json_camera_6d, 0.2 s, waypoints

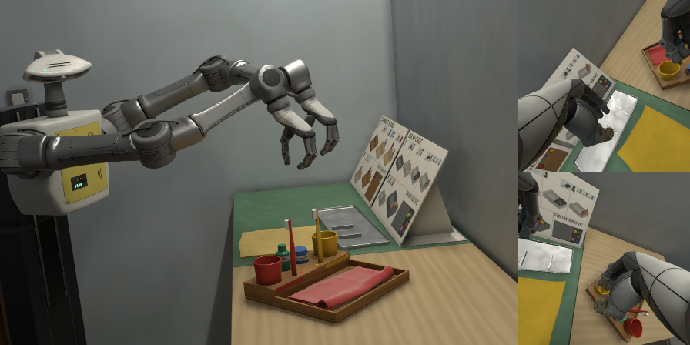R 101 -29 1859, -12 95 29, 91 22 -36, 28, tips 15 28 134, 25 73 135, 7 73 135, -11 73 131. L 173 -72 2034, -12 95 28, -91 -22 36, 28, tips 15 -28 134, 25 -72 135, 7 -73 135, -12 -73 131. Base. Camera 1416, -10 -97 -20
{"right": {"position": [0.101, -0.029, 1.859], "rotation": [0.405, -0.216, 0.888, 0.906, 0.222, -0.359], "gripper": 0.028, "thumb": [0.015, 0.028, 0.134], "index": [0.025, 0.073, 0.135], "middle": [0.007, 0.073, 0.135], "ring": [-0.011, 0.073, 0.131]}, "left": {"position": [0.173, -0.072, 2.034], "rotation": [-0.405, 0.216, -0.889, -0.907, -0.219, 0.360], "gripper": 0.028, "thumb": [0.015, -0.028, 0.134], "index": [0.025, -0.072, 0.135], "middle": [0.007, -0.073, 0.135], "ring": [-0.012, -0.073, 0.131]}, "base": [0.000, 0.000, 0.000]}

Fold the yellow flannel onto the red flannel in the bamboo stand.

{"right": {"position": [0.094, -0.003, 1.884], "rotation": [0.405, -0.219, 0.888, 0.908, 0.211, -0.362], "gripper": 0.042, "thumb": [0.013, 0.020, 0.134], "index": [0.025, 0.081, 0.135], "middle": [0.007, 0.081, 0.135], "ring": [-0.011, 0.082, 0.131]}, "left": {"position": [0.156, -0.045, 2.060], "rotation": [-0.405, 0.215, -0.889, -0.907, -0.218, 0.360], "gripper": 0.041, "thumb": [0.013, -0.020, 0.134], "index": [0.025, -0.081, 0.135], "middle": [0.007, -0.081, 0.135], "ring": [-0.012, -0.082, 0.131]}, "base": [-0.001, 0.000, 0.001]}
